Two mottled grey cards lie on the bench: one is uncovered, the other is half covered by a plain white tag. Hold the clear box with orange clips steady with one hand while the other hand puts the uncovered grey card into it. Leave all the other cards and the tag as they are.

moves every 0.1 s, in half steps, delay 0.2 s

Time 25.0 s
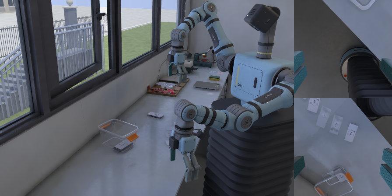C521 R541613608500600500540500409120e582529643 L534653462500600500460500592120e587612485

hold
R500494500 L500494500
R500482500e500482500 L500482500e500482500
R502468500e498468500 L500468500e500468500
R502466500e496462500 L500464500e500464500
R502478500e496474500 L502478500e500476500
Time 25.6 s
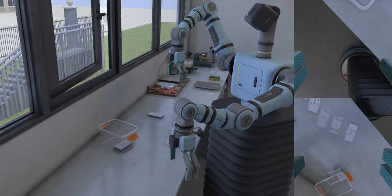C521 R541611608500600500540500408120e583528643 L533650462500600500460500592120e587611485

hold
hold
hold
hold
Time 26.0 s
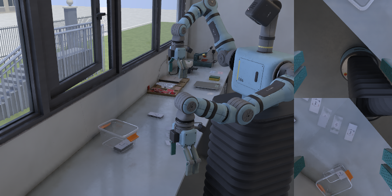C521 R541607608500600500540500408120e582522643 L534646462500600500460500592120e587605485

hold
R500498502
R494496502498496502500
R480492507496488506500
R467486514495480512500
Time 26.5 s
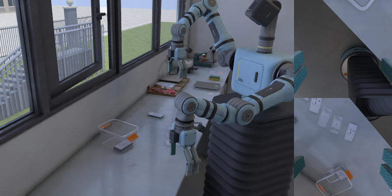C521 R541607608500600500540500408120e582522643 L534646462500600500460500592120e587605485

R453482521493474519500
R440478529492468525500 L500498502
R427474538492462531500
R417470546495460538500
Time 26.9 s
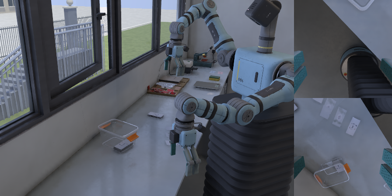C521 R535604611493600495551500414120e582527650 L534647462500600500460500592120e587605485

R408472557499458542500
R401476566503460546500
R397484572508462548500 L500500500
R393494576512464549500
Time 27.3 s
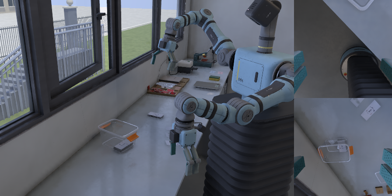C521 R519599620473595485573510432120e582541665 L534646462500600500460500592120e587605485

R395510576516468547500
R397528570521474543500e457648511
R402548555525478536500e445642486
R406566535528478528500e439638462
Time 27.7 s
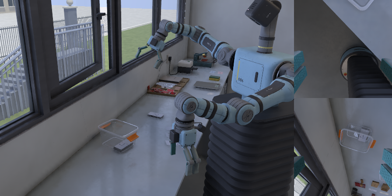C521 R498598635450583478581537455120e577568676 L534646462500600500460500592120e587605485

R411580511530478520500
R420588480531476512500
R432592451531474506500
R442592424532470500500
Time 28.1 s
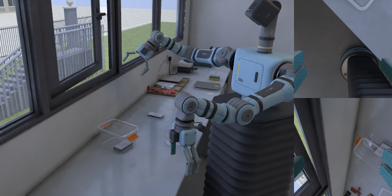C521 R479610643438576479579558478120e565596669 L534646462500600500460500592120e587606485

R455590409538464495500
R475592406545456487500
R496594416551448480500
R513588427552446476500
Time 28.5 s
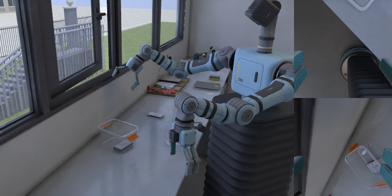C521 R467629630444581482580559510120e551613647 L534646462500600500460500592120e587606486

R524574440546446475500
R528556448538452475500
R529542456530458478500
R525530462525466482500
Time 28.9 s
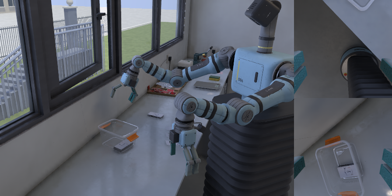C521 R468647615462592493575535556120e545617625 L534646462500600500460500592120e587606486

R520520472517476487500
R513510483509486491500
R506504494504494496500
hold
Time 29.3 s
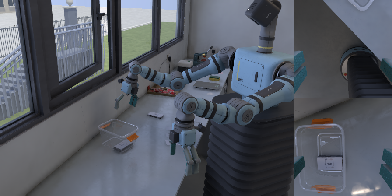C521 R473654607475597503561513578120e543618615 L534646462500600500460500592120e587605486

hold
hold
R498526496500500500460
R495554492500502500460
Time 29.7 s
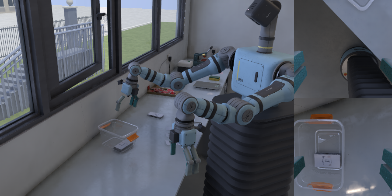C521 R474655607477597504559511580120e543617614 L534646462500600500460500592120e587605485

R495570490500502500460
R493568492500500502460
R494562494500500502471
R494556496
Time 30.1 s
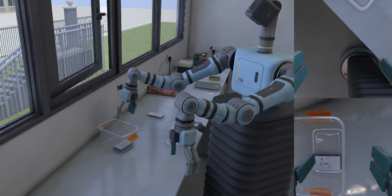C521 R473664605478597504560510579083e544619612 L534646462500600500460500592120e587605485

R492554499
R492550499
R494530498
hold
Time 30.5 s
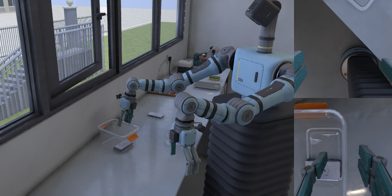C521 R471676605478597504560510579054e544619610 L534646462500600500460500592120e587605485

hold
hold
R500500500500500502460
R500500500500500500460
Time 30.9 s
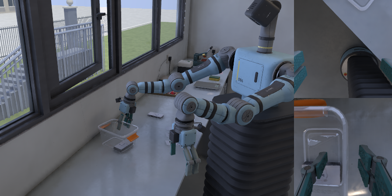C521 R471680604477597504560511579054e543617609 L534646462500600500460500592120e587605485

R500500500500500500460
R500500500500500500461
hold
hold
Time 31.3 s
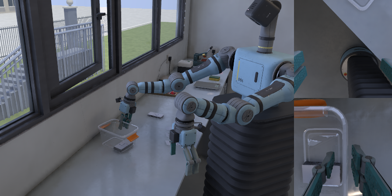C521 R470680604477597504560511579020e543617609 L534646462500600500460500592120e587605485

hold
hold
R504476496 L491506511500508506460
R509458487500498500500 L480512522501514512460
R525462458500494500500 L472516532501520518460
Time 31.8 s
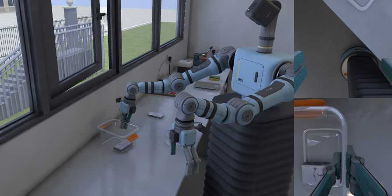C521 R470680604477597504560511579005e543618609 L534646462500600500460500592120e587605485

R541480431498492498500 L472516534499522520460
R552492414500490498500 L473514540500524522466
R555498410500488498500 L471512542502524522500
R555500408498488498500 L471512544504524522500
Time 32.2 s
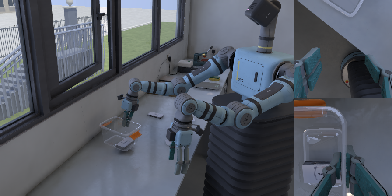C521 R475674597476597504557511581005e547624607 L529649468490599501472496596067e588611489

R553500408498488498500 L471510546504524522500
R553500408498488498500 L474510550502524522500
R555500408498488498500 L474510552502524522500
R557498406498488498500 L472508556504526522500
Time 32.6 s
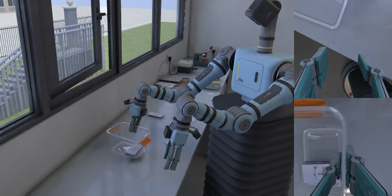C521 R486673579476597502550511586005e555632597 L522652477475597505490492599054e589618494

R555498408498488498500 L472506558506526522500
R553500408498488498500 L472508560505526520500
R550504414498488498500 L473508562505526520500
R537512437498492500500 L475506562505526518500
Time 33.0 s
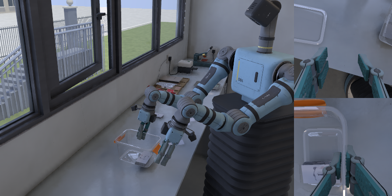C521 R497673560476597500543510590005e563635585 L517653488463592512509490599054e591623499

R521522464498494500500 L476504560505524516500
R509530487 L478504556505522514500
R504528498 L482502549505518512500
R500518502 L490502531
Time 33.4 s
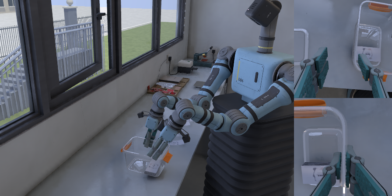C521 R504676547476597499537510592005e569635576 L511655501455586523528489595054e591625505

R500506500 L497500510
hold
hold
hold
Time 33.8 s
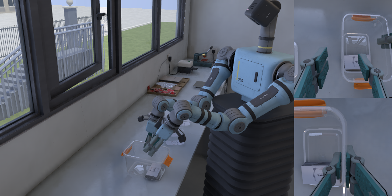C521 R505680546477597498537511592005e570636577 L509655508453584528536489593054e591625507

hold
R500500500500500500530
hold
hold
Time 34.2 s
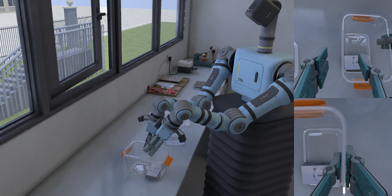C521 R505680546477597498537511592005e570636576 L509655507453584528536489593054e591625507

hold
hold
hold
hold
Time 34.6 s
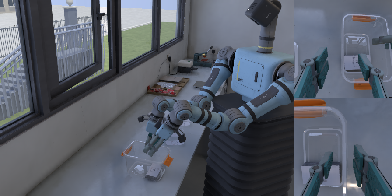C521 R505680546477597498537511592036e570636576 L509655507453584528536489593054e591625507

hold
R504470504500500500540
R509440507500502500540
R509434519498508500540
R509454535496516502540
R504490556494526502540
R501520570492532505529
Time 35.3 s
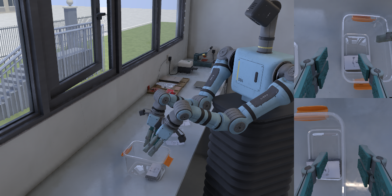C521 R506671548476597497539512591062e570636576 L509655507453584528536489593054e591625507

R502534582490536505500
R506532584490536507500
R514530587492536507500
R521530591492538507500
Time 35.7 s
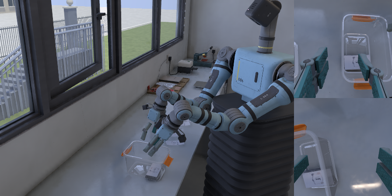C521 R507672561472596497556519580111e573643586 L509655507453584528536489593054e591625507

R527530594492538507500
R531530596492536507500
R537530598494536502500
R543532599494536500500
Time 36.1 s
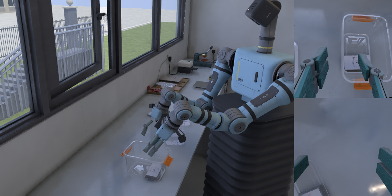C521 R511678579466594498574528561111e580651603 L509655507453584528536489593054e591625507

R551528594494534498500
R559522590494534498500
R568516583494532494500
R578510576493528490500
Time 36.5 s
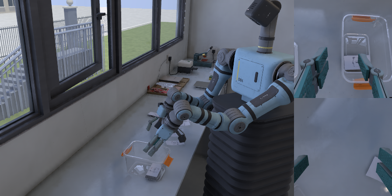C521 R519684599464593502586533539111e589653625 L509655507453584528536489593054e591625507

R585504564493526486500
R588500554495524484500
R581500540495518484500
R568498527497512484500
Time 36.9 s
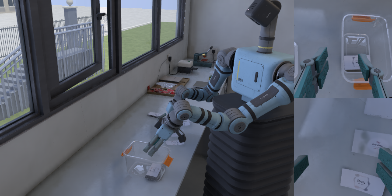C521 R535686614468595504593531518111e598645650 L509655507453584528536489593054e591625507

R539498515497506488500
hold
hold
hold
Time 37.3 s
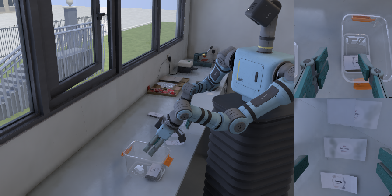C521 R548686620476597503597523508111e602634663 L509655507453584528536489593054e591625507

R494518500499500488500 L492526507
R486538499498500478500 L485552513
R480550497496500472500 L483566515
R480554497496498472500 L483566513
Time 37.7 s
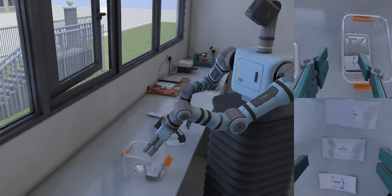C521 R548687621480598503598519508111e600635663 L508657508453584528536489593054e591625507

R486546499497498480500 L485560513500500502500
R496532498497500490500 L487554511
R502526498500500498500 L489552511
R502522500 L491548509
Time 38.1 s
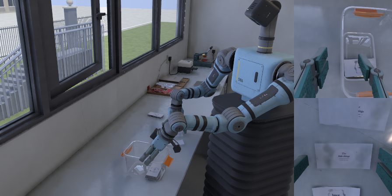C521 R544698620499600500600501509111e595642653 L504670511453584529537489592054e590624507

R502514500 L494530506
hold
R500508502500500500497 L498502500
hold
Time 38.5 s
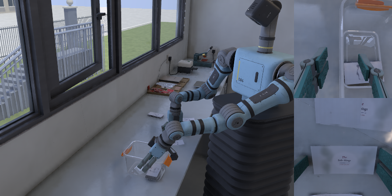C521 R544701620500600500600500509112e596643651 L502679513453583529537489592054e588620506

hold
R500510502500500500490
hold
hold
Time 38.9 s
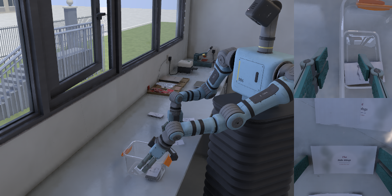C521 R544701620500600500600500509111e596643651 L502679513452583529537489592054e588620506

R500514502500500500507
hold
hold
hold
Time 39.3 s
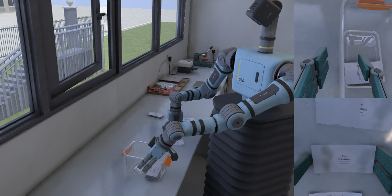C521 R544701620500600500600500509108e595643651 L503679513452583529537489592054e588620506

R500502502500500500490 L500500500500500500460
R500498502500500500490 L500500500500500500460
R500500502500500500490 L498500502500500500460
R502506502500500500490 L498500502500500500460
